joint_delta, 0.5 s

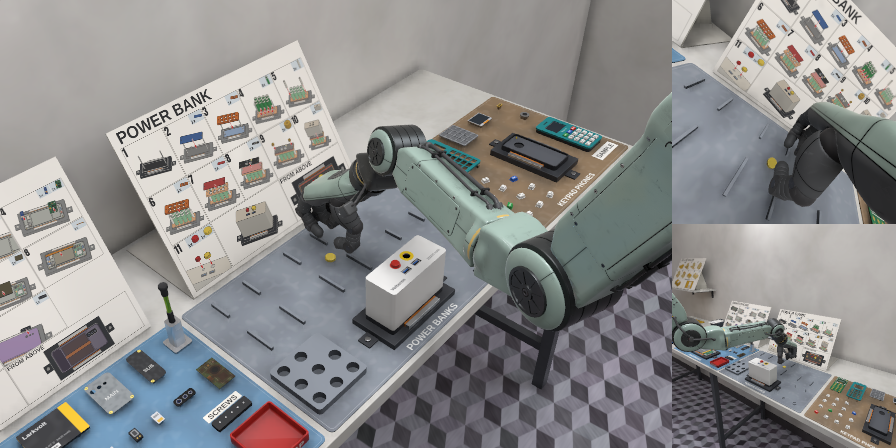R joints 10 19 72 15 -57 -24, 699 -50 861, 0 0 -100, 99 17 0, 14, tips 22 33 128, 23 80 130, 8 52 89, -14 48 80. Torso joints 780. Base. Camera -53 497 1665, 62 -46 -64, -62 -79 -3

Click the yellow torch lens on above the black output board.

R500504459507537489501t500500501m500500500r500500500 B500500500
